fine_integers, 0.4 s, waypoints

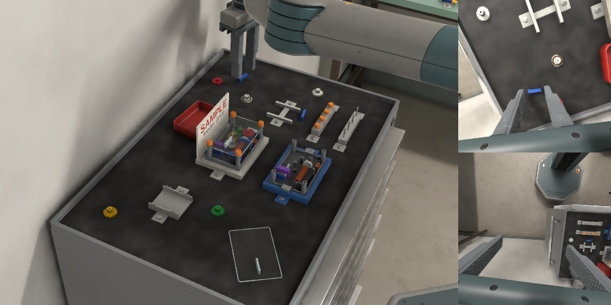R 471 -226 416, 0 0 -100, 0 100 0, 128. L 732 65 35, 0 0 -100, 14 99 0, 40. Base. Camera 121 1153 858, 38 -65 -66, -85 -53 3
47102,-22606,41587,0,-31399,-23,12800,73220,6466,3470,-2174,-31334,-34,3971,0,0,0

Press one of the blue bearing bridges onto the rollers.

47113,-22601,41583,1,-31408,-4,12800,73263,6440,1993,-2246,-31331,-34,3971,1,4,3
